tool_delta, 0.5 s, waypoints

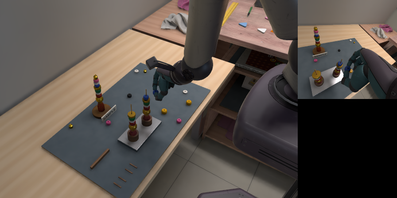R 17 569 628, -33 94 -4, -14 -1 99, 6, tips 18 32 106, 18 61 108, 6 45 63, -10 43 56, -22 42 51. Base. Camera 1512, 0 68 73, 100 1 0

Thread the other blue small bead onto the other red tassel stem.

R566464514494500522494t500505497i501494497m500499500r500500500l500500500 B500500500
